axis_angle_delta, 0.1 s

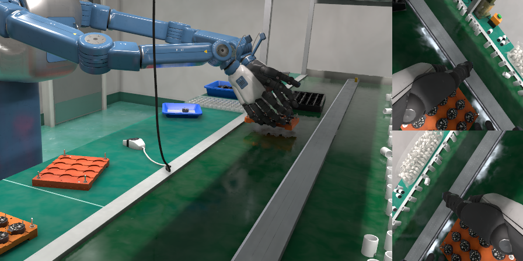R 1073 139 878, 48 78 -41, 53 -63 -57, 24, tips 98 125 123, 43 165 166, 8 176 176, -27 166 168, -61 140 146. L 1069 171 873, 47 -76 -45, -54 -65 54, 25, tips 97 -124 123, 43 -165 166, 8 -176 176, -27 -167 168, -61 -140 146. Camera 1417 -1419 1196, -37 88 -28, 91 40 5

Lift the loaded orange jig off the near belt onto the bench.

right position: -3.3 -1.2 2.2; rotation: 0.98 -0.02 0.21 3.4; gripper: 2.4; index: 0.0 0.0 0.0; middle: 0.0 0.0 0.0; ring: 0.2 -1.1 0.4; little: 0.1 -0.9 0.3
left position: -3.1 -3.9 2.3; rotation: -0.98 0.02 -0.21 3.0; gripper: 2.5; thumb: 0.0 -0.1 0.0; index: 0.0 0.0 0.0; middle: 0.0 0.0 0.0; ring: 0.0 1.7 0.6; little: 0.2 0.7 0.2
